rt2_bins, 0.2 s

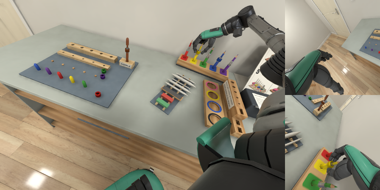R 494 -679 916, 8 -11 -99, 84 55 1, 23, tips 15 28 124, 24 66 125, 6 66 126, -10 40 66, -22 40 59. L 485 287 1289, 0 0 -100, -95 -30 0, 96, tips 15 12 123, 21 -106 124, 4 -106 125, -13 -107 122, -28 -104 102. Base. Head -32 39. Camera 167 -46 1206, 50 -42 -76, -52 -84 12

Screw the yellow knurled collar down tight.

0 128 128 128 128 128 129 195 128 128 128 128 128 128 128 128 128 128 128 128 128 128 128 128 128 128 128 128 128 0 128 128 128 128 128 128 128 128 128 128 128 128 128 128 128 128 128 128 128 128
